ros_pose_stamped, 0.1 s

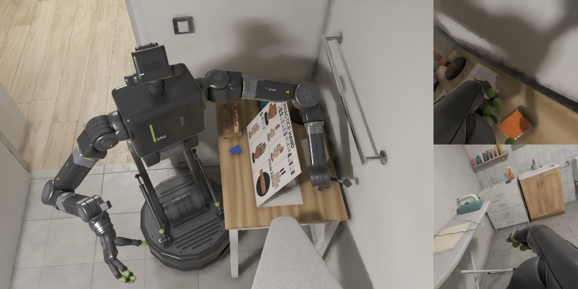R 448 -283 294, 56 64 -52, 78 -62 8, 96, tips 15 -12 123, 21 106 124, 4 106 125, -13 107 122, -28 104 102. L 385 515 29, 1 2 -100, 68 -73 0, 30, tips 16 -16 107, 16 -78 107, 6 -43 74, -10 -40 66, -21 -39 60. Base. Camera 963 -206 1525, -53 23 -82, 46 89 -5
right_pose: {position: {x: 0.4481, y: -0.2828, z: 0.2939}, orientation: {x: -0.775, y: -0.399, z: -0.455, w: 0.181}}
right_gripper: {position: 0.0960}
right_thumb: {thumb_x: 0.0149, thumb_y: -0.0120, thumb_z: 0.1231}
right_index: {index_x: 0.0211, index_y: 0.1056, index_z: 0.1242}
right_middle: {middle_x: 0.0039, middle_y: 0.1063, middle_z: 0.1253}
right_ring: {ring_x: -0.0126, ring_y: 0.1067, ring_z: 0.1216}
right_little: {little_x: -0.0281, little_y: 0.1044, little_z: 0.1022}
left_pose: {position: {x: 0.3849, y: 0.5155, z: 0.0286}, orientation: {x: -0.931, y: -0.366, z: -0.009, w: 0.005}}
left_gripper: {position: 0.0296}
left_thumb: {thumb_x: 0.0162, thumb_y: -0.0160, thumb_z: 0.1069}
left_index: {index_x: 0.0163, index_y: -0.0778, index_z: 0.1075}
left_middle: {middle_x: 0.0061, middle_y: -0.0432, middle_z: 0.0740}
left_ring: {ring_x: -0.0101, ring_y: -0.0400, ring_z: 0.0657}
left_little: {little_x: -0.0215, little_y: -0.0388, little_z: 0.0599}
base: {forward: 0.0000, left: 0.0000, turn_left: 0.000}

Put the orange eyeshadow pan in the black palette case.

right_pose: {position: {x: 0.4482, y: -0.2825, z: 0.2938}, orientation: {x: -0.775, y: -0.399, z: -0.455, w: 0.181}}
left_pose: {position: {x: 0.3852, y: 0.5158, z: 0.0116}, orientation: {x: -0.929, y: -0.370, z: -0.010, w: 0.001}}
left_gripper: {position: 0.0291}
left_thumb: {thumb_x: 0.0161, thumb_y: -0.0158, thumb_z: 0.1068}
left_index: {index_x: 0.0163, index_y: -0.0779, index_z: 0.1075}
left_middle: {middle_x: 0.0061, middle_y: -0.0432, middle_z: 0.0741}
left_ring: {ring_x: -0.0101, ring_y: -0.0399, ring_z: 0.0657}
left_little: {little_x: -0.0209, little_y: -0.0388, little_z: 0.0596}
